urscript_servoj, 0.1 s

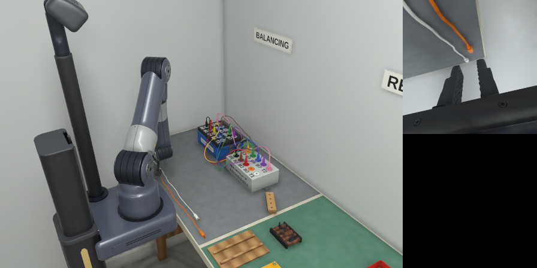R joints -45 52 126 136 54 1, 242 361 62, 3 82 -58, -100 3 0, 23. Torso joints 550. Base. Camera -210 -995 966, 41 77 -49, 87 -49 -4
servoj([-0.7918, 0.9160, 2.1955, 2.3804, 0.9347, 0.0221])
rq_move(201)
set_torso([0.550])
set_base([0.000, 0.000, 0.0000])

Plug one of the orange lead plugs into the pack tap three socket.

servoj([-0.8389, 0.9380, 2.1479, 2.4151, 0.9131, 0.0424])
rq_move(208)
set_base([0.000, 0.000, -0.0003])
